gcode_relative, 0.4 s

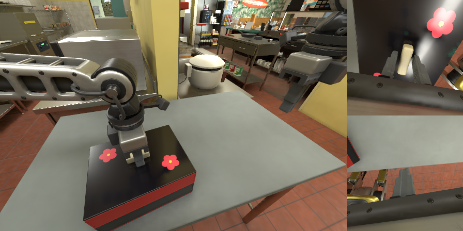R 360 -310 251, 0 0 -100, 30 -95 0, 0. L 340 64 132, 0 0 -100, -95 -30 0, 31. Base. Camera 126 -9 430, 78 -8 -62, -10 -99 0

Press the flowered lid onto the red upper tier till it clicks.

T2 G91 G1 X-0.3 Y-0.3 Z9.1 A0.0 B0.0 C0.0 S31.6
